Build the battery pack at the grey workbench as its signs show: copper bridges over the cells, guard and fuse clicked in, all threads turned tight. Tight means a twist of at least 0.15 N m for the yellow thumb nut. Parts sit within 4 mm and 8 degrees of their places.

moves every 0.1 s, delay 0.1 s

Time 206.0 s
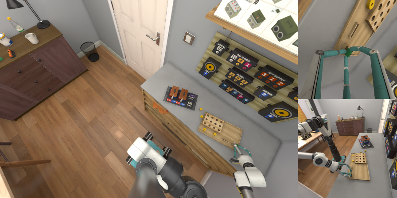C567 R668756256532571563537430561019t500489696i518505698m482505698e605664138

R498505502
hold
R499501501
R499502500
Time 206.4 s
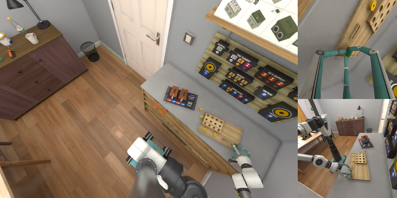C567 R668758256532570564536429560019t500489696i518504698m482505698e605665139

Re504497503
hold
hold
hold
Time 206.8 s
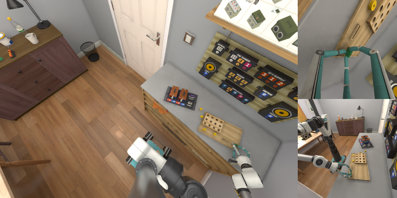C567 R668758256532570564536428560019t500489696i518505698m483506698e606664139

hold
R499501500
hold
hold
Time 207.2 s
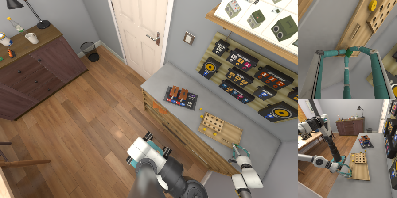C567 R668758256532570564536428560019t500489696i518505698m483506698e606664139

R499499500
R499497500
R499495500
R498494500
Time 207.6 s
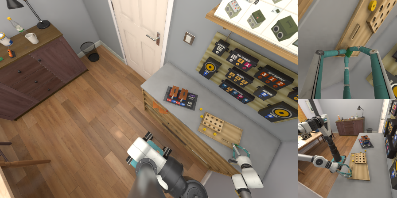C567 R668758256532570564536428560019t500489696i518505698m482506698e606663139

R498493500
R498492500
hold
hold
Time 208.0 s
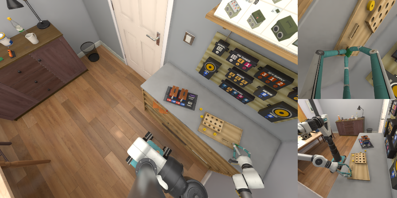C567 R667756256532570564537429560019t500489696i518504698m482505698e605663138

hold
hold
hold
R501497501495500503500
R501496501489500507500
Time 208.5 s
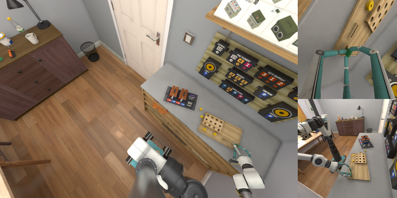C567 R667756256532570564536429560019t500489696i518504698m482505698e605663138

R499496503485499511500
R495499502486499511500
R494503501
R494504501
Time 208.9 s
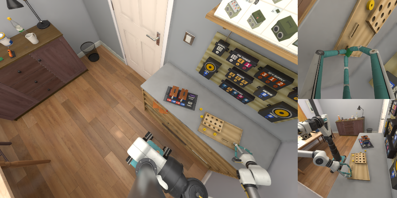C567 R668756256524581554543441569019t500489696i518505698m483505698e610660143

R497503501
R499502501i486498496
R500501501
hold
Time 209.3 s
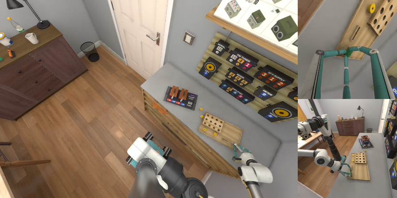C567 R667757256522582552544444570019t500489696i518505698m483505698e610660144

R499501500
R498501499
R498501499
hold
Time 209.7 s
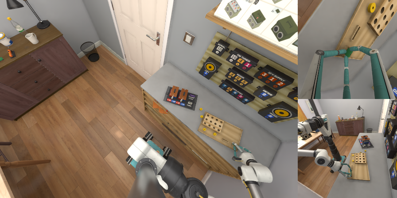C567 R667757256522582552544444570019t500489696i518505698m483505698e611660144

hold
hold
R498498500
R498496500
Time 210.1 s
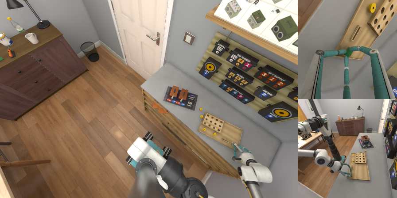C567 R667758256522582552544444570019t500489696i518505698m483506698e611660144

R499494500
R499493500
R498492500
R498492500
